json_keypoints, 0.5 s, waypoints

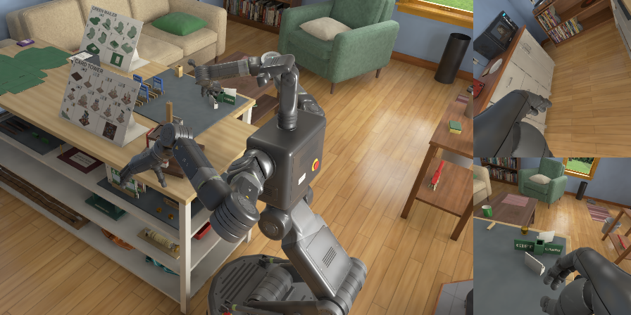R 628 -355 144, 40 -10 -91, -21 -98 1, 16, tips 15 32 124, 23 62 126, 7 62 126, -10 40 66, -22 39 59. L 277 429 292, 0 0 -100, -86 -51 0, 96, tips 15 12 123, 21 -106 124, 4 -106 125, -13 -107 122, -28 -104 102. Base. Camera -480 1151 1183, 41 -68 -60, -83 -56 7
{"right": {"points": [580.7, -343.1, 253.2, 632.0, -337.1, 143.4, 624.6, -371.9, 143.8], "thumb": [14.9, 31.5, 124.4], "index": [23.5, 62.4, 125.5], "middle": [6.6, 61.9, 125.8], "ring": [-10.2, 40.2, 65.8], "little": [-21.7, 39.1, 59.1]}, "left": {"points": [276.7, 429.2, 412.4, 226.6, 399.6, 292.5, 326.7, 458.1, 292.3], "thumb": [15.0, 12.0, 123.1], "index": [21.1, -105.7, 124.2], "middle": [4.0, -106.2, 125.3], "ring": [-12.5, -106.9, 121.5], "little": [-28.1, -104.4, 102.2]}, "base": [0.0, 0.0, 0.000]}

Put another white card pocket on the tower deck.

{"right": {"points": [608.6, -433.1, 199.0, 665.3, -444.2, 92.3, 647.7, -475.3, 92.2], "thumb": [15.0, 31.5, 124.3], "index": [23.4, 62.5, 125.5], "middle": [6.6, 61.9, 125.7], "ring": [-10.2, 40.1, 65.8], "little": [-21.4, 39.1, 59.1]}, "left": {"points": [276.9, 428.9, 412.3, 226.8, 399.4, 292.4, 326.9, 457.9, 292.2]}}
